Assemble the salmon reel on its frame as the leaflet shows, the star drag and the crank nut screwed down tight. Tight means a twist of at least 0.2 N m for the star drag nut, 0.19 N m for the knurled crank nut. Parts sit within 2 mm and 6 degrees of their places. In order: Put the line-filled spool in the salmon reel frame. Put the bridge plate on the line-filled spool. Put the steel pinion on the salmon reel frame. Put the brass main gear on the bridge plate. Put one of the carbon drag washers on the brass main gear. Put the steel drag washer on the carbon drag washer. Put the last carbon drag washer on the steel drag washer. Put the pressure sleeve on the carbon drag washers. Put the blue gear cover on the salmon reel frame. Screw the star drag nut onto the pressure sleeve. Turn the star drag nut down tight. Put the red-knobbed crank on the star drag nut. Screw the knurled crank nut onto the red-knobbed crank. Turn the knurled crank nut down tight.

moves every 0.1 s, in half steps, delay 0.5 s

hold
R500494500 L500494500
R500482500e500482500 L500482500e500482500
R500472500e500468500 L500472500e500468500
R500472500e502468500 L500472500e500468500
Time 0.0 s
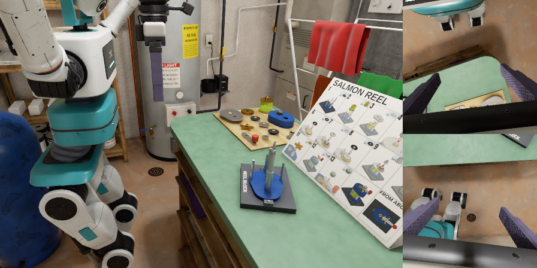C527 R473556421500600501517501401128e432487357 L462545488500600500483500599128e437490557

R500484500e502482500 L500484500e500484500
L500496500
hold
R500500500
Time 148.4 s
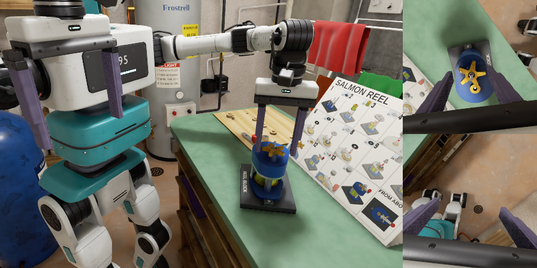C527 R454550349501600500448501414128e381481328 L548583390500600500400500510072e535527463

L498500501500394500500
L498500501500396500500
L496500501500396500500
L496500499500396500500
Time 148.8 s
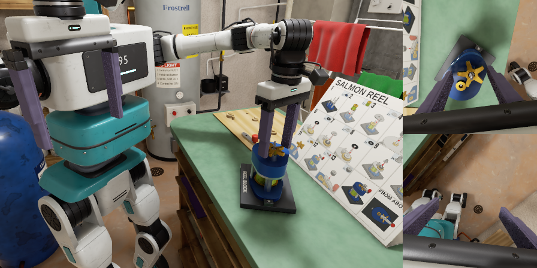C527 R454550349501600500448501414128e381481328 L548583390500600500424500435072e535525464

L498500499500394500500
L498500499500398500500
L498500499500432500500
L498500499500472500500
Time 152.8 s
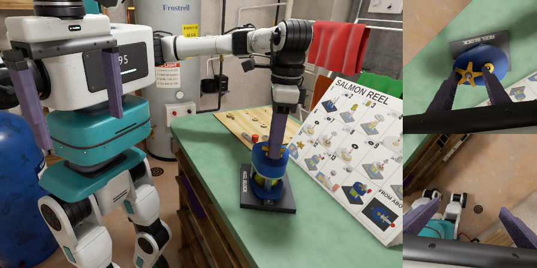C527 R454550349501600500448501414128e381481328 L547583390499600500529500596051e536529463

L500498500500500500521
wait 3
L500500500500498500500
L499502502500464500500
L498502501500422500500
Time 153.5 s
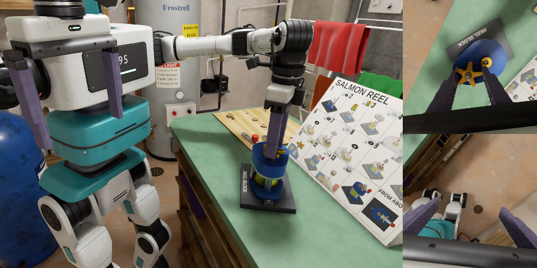C527 R454550349501600500448501414128e381481328 L548583390499600501549500587051e536530463

L498500501500400500500e499488502
L496500499500396500500
L496500499500396500500
L498500499500396500500
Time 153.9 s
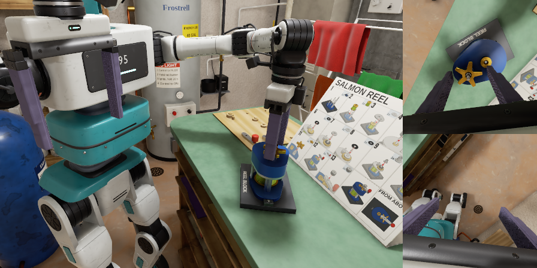C527 R454550349501600500448501414128e381481328 L548583390499600501549500587072e536529463

L499500498500394500500
L499500498500394500500
L499500498500396500500
L499500498500396500500
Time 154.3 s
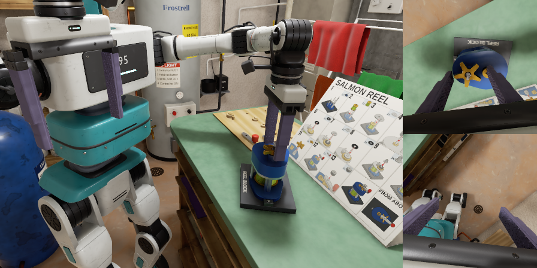C527 R454550349501600500448501414128e381481328 L547583390499600500482500598072e536528464

L499500496500394500500
L499500496500394500500
L501500498500396500500
L502500499500396500500
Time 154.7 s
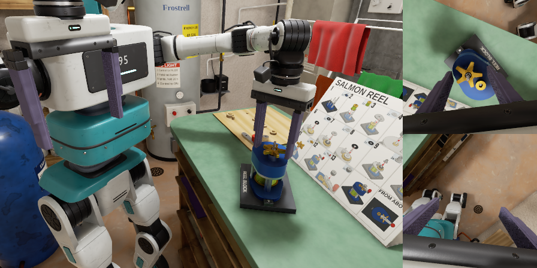C527 R454550349501600500448501414128e381481328 L547583390499600500417500556072e536527464

L502500499500396500500
L502500499500396500500
L502500499500394500500
L502500499500394500500
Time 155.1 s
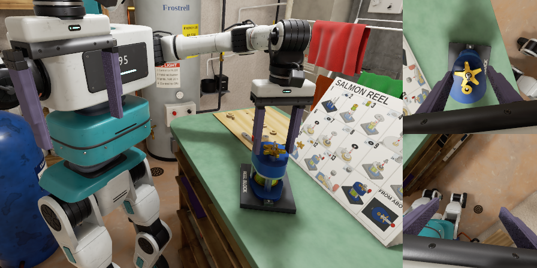C527 R454550349501600500448501414128e381481328 L547583389500600500402500479072e535526463

L502498499500396500500
L504498499500396500500e497484497
L504500501500394500500
L501500502500398500500
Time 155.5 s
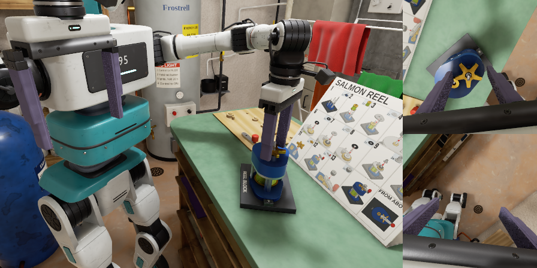C527 R454550349501600500448501414128e381481328 L547583389500600500438500421072e535526463

L501500502500432500500
L500500500502472501500
hold
hold
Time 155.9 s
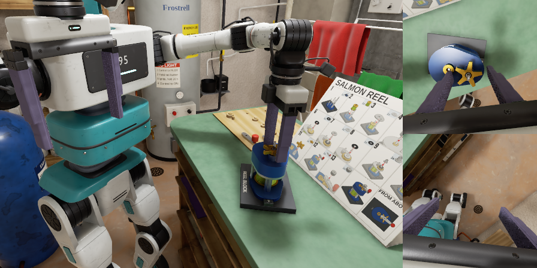C527 R454550349501600500448501414128e381481328 L548583389500600500523500403072e535524463

L500502500500502500464
hold
L500500500
hold
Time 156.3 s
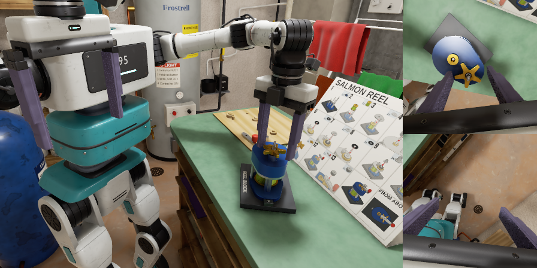C527 R454550349501600500448501414128e381481328 L548583389500600500568500427072e534522463

hold
hold
L508498492497502497500
L510498492497536497500
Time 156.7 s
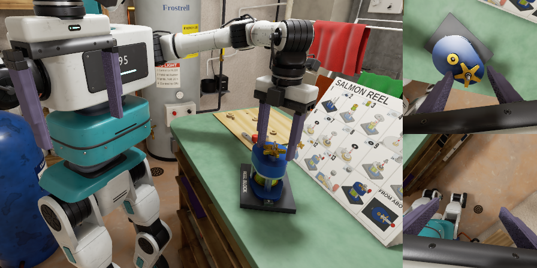C527 R454550349501600500448501414128e381481328 L548583389500600500568500427072e534523462

L510500494497578497500
L510500494496600499500
L510500494496604499500
L510500492496606499500
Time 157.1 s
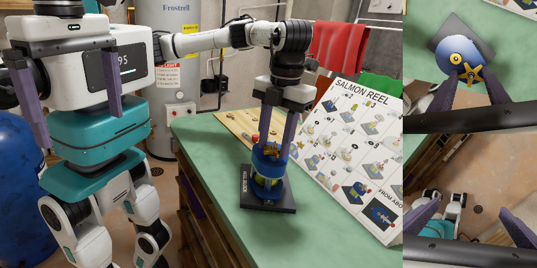C527 R453550350501600500448500414128e381481328 L547583390499600502568502426051e534523462

L510500492496606499500
L510500492496606499500
L508500492496606501500
L508500492496606501500
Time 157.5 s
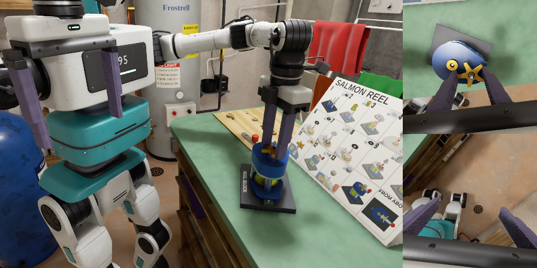C527 R453550349501600500448501414128e381481328 L547583390500600502535502406051e535524463

L506500491496606501500
L506500493496606501500
L504498493496606501500
L504498493498604501500
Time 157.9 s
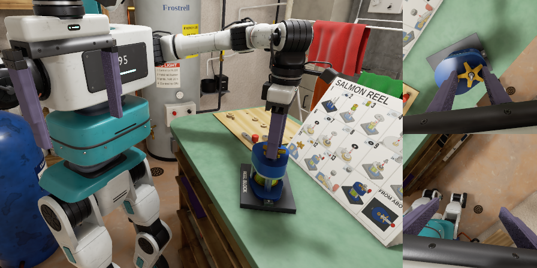C527 R453550349501600500448501414128e381481328 L548583390500600502449501414051e535525463

L504498495498606501500
L502498494498606501500
L501498496499606502500
L501498496499606502500
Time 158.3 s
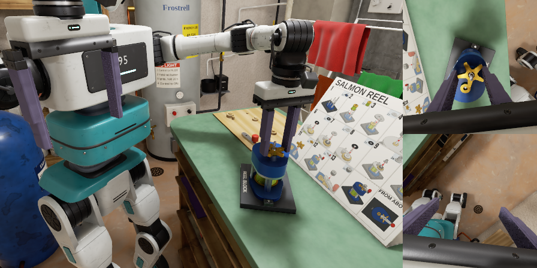C527 R453550349501600500448501414128e381482328 L548584390500600501403500477051e535527462

L499498498499606502500
L499498498499606502500
L498498499499606502500
L498498499500606500500
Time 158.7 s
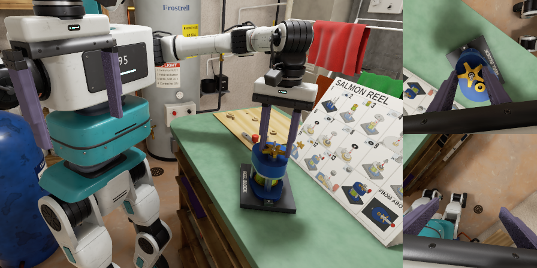C527 R453550349501600500448501414128e381482328 L548584389500600500416500554051e535528462

L498498501502602501500
L498498501502570501500
hold
L500498500
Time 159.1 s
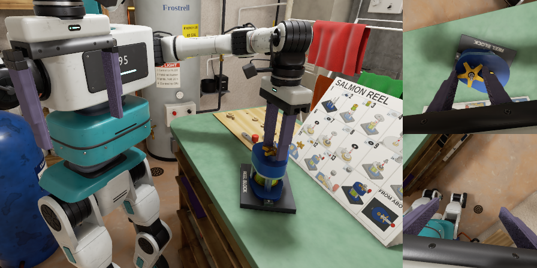C527 R454550349501600500448501414128e381481328 L547584389500600500480500598051e535529462

L500498500500500500500
hold
hold
hold
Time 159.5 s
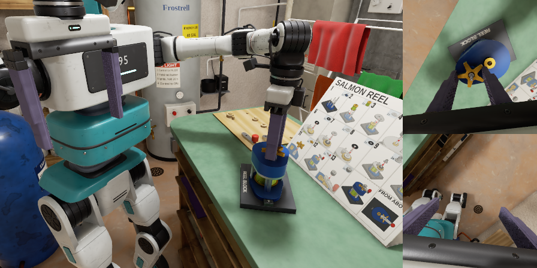C527 R454550349501600500448501414128e381481328 L547584389500600500547500588051e535530462

hold
hold
L500496500
hold
hold
L500496500500500500521
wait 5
L500502500502484501500
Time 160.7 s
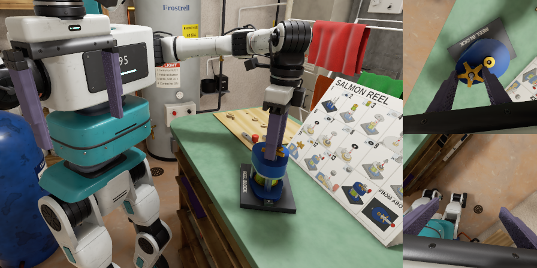C527 R454550349501600500448501414128e381482328 L547584389500600500549500587051e535530462

L502502501502444501500e498492499
L502500499500410500500
L502500499500396500500
L502500501500394500500
L502500501500396500500
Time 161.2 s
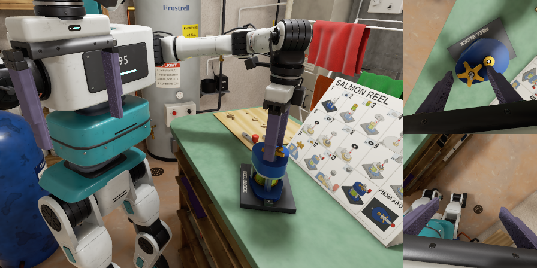C527 R454550349501600500448501414128e381481328 L547583389500600500549500587072e535529462

L503500503500396500500
L503500503500394500500
L501500502500394500500
L501500502500396500500
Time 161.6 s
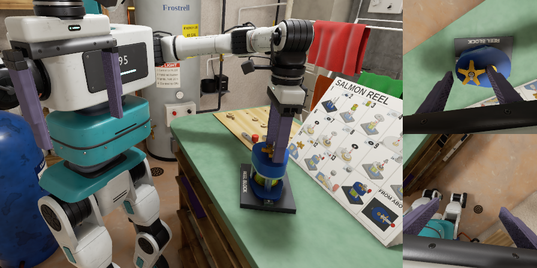C527 R454550349501600500448501414128e381481328 L547583389500600500502500600072e535528462

L501500502500396500500
L501500502501394498500
L499500502501394498500
L499500502498396499500
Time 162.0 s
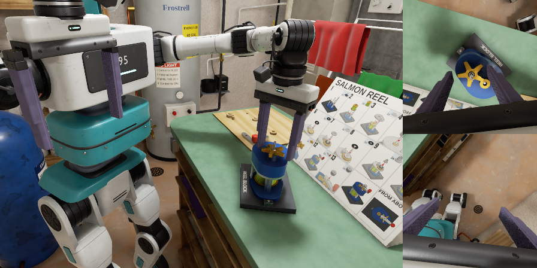C527 R454550349501600500448501414128e381481328 L548583389499600500423499564072e535528462

L499500504498396499500e500486506
L499500504500396500500
L496498501500396500500
L496500501500394500500
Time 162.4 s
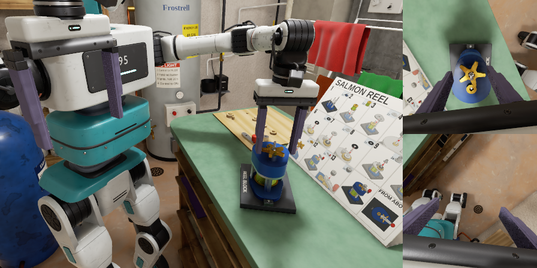C527 R454550349501600500448501414128e381481328 L548583390500600500401500489072e535527463

L498500501500394500500
L498500501499396502500
L496500499500396500500
L498500499500394500500
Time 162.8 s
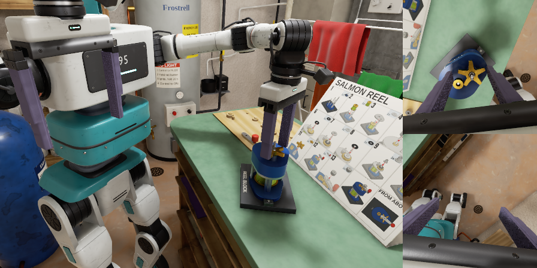C527 R454550349501600500448501414128e381481328 L548583390501600500431500428072e535525464

L499500498500412500500
L500500500500452500500
hold
L500500500
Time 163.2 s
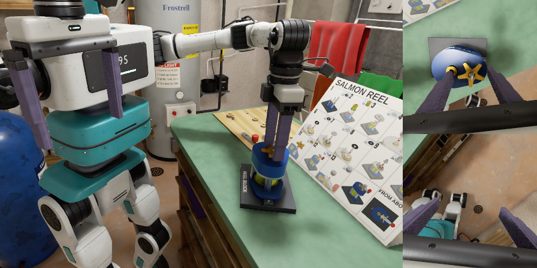C527 R454550349501600500448501414128e381481328 L547583391500600500513500401072e535524465

hold
hold
hold
L498502499
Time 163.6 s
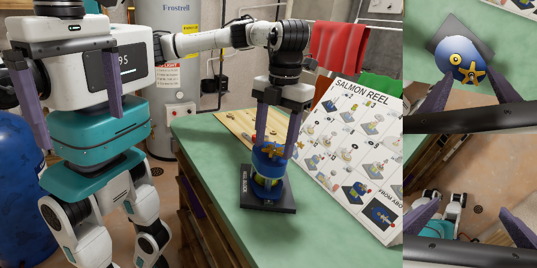C527 R454550349501600500448501414128e381481328 L547583390501600500566500425072e535523464

hold
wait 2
L500500500500500500464
hold
hold
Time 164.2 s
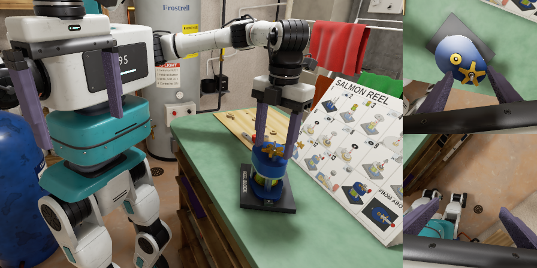C527 R454550349501600500448501414128e381481328 L547583390501600500568500427072e535523464

hold
hold
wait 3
L492500508503518503500
L492500508503558503500
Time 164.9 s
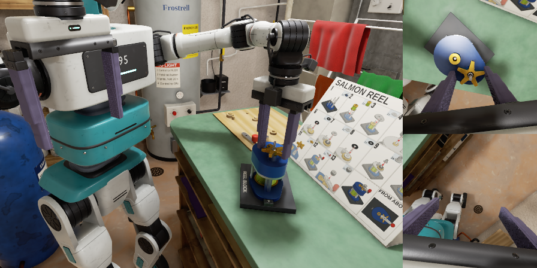C527 R454550349500600500448501414128e381481328 L548584389501600499568498427052e535523464

L492500508504592501500
L490500508504604501500
L490500508504606501500
L492500508504606501500
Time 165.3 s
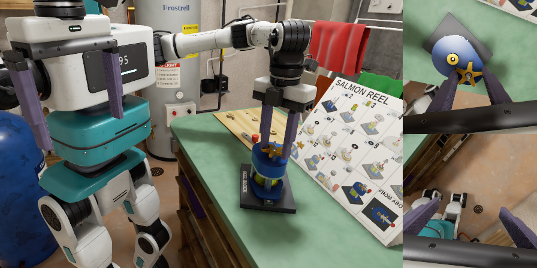C527 R454550349500600500448501414128e381481328 L548584389501600499568498427051e535523464

L492500508504606501500
L492500508504608501500
L492500508504608501500
L494500507504606499500
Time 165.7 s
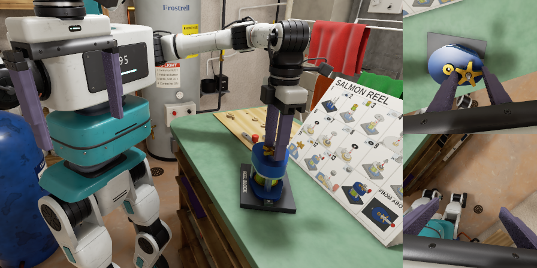C527 R454550349500600500448501414128e381481328 L547584389501600499507499400051e535524464

L494500507502606499500
L496500507502608499500
L496500507502608499500
L496500507502606499500
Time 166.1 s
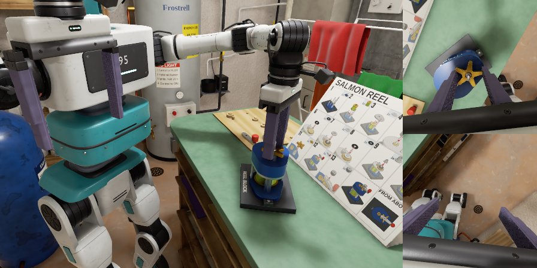C527 R454550349500600500448501414128e381481328 L547584389500600498433499426051e535526464

L498500506502606499500
L498500506502606499500
L499500504502606499500
L499500504501608498500e500496500
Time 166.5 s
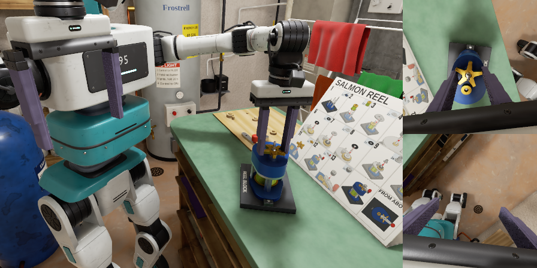C527 R454550349501600500448501414128e381481328 L547584390500600498401500487051e536527464

L501500502500608500500
L501500502500606500500
L502500501500606500500
L502500501500606500500
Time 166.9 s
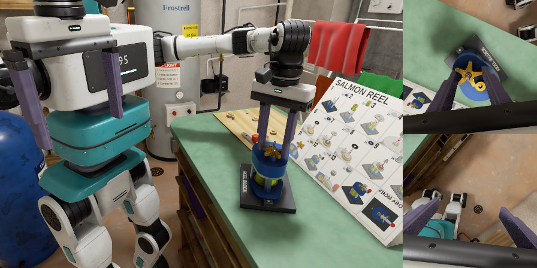C527 R454550349501600500448501414128e381481328 L547584390499600499427500569051e536529464

L502500501500590500500
L502500501500548500500
hold
hold
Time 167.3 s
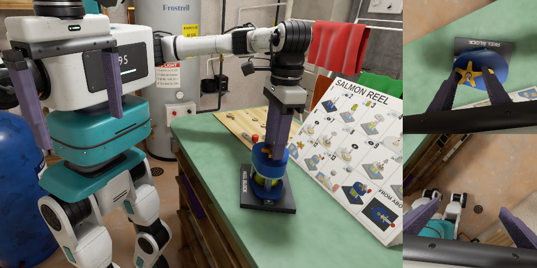C527 R454550349501600500448501414128e381481328 L547584390499600500499500600051e536529464

L500498500500500500521
hold
hold
hold
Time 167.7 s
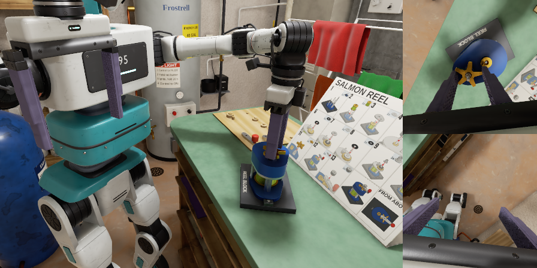C527 R454550349501600500448501414128e381481328 L548584390499600500549500587051e536529463

L500500500
hold
L500502500500496500500
L499500502500464500500
L498500501500422500500
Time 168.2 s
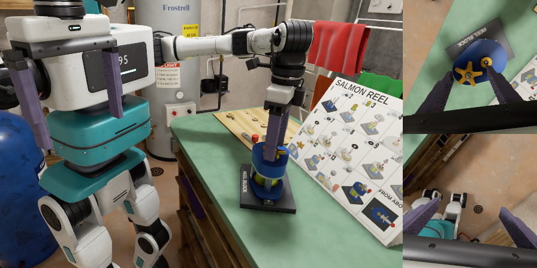C527 R454550349501600500448501414128e381481328 L548584390499600500549500587071e536529463

L496500499500400500500
L496500499500396500500
L498500499500396500500
L498500499500396500500
L496500499500394500500
